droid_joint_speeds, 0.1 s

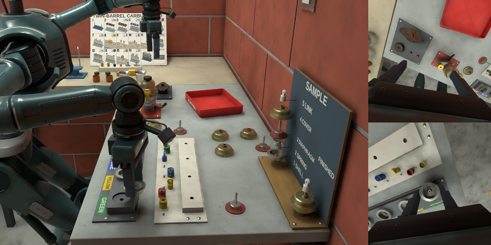R joints 102 109 -98 110 -93 93 -153, 272 -541 67, 1 0 -100, -43 -90 -1, 49. L joints 109 31 -91 92 -73 98 -118, 466 120 205, 0 0 -100, 0 -100 0, 110. Torso joints 340. Base. Camera 186 -1189 504, 27 87 -41, 96 -29 0

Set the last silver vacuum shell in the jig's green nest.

[-0.05, 0.25, 0.07, 0.29, 0.00, 0.03, 0.04, 0.64, 0.00, 0.00, 0.00, -0.01, 0.00, 0.00, 0.00, 0.00, 0.000, 0.000, 0.000, 0.00]
